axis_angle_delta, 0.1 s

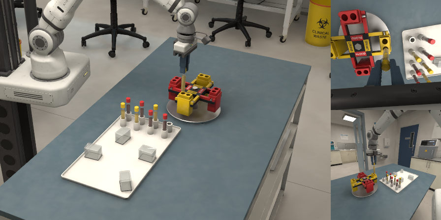R 628 -2 231, -1 0 -100, -27 -96 0, 16. Base. Camera 920 -1674 1093, -18 83 -53, 97 23 3

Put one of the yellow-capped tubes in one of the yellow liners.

position: 0.1 0.1 -0.3; gripper: 1.2
base: 0.0 0.0 0.0
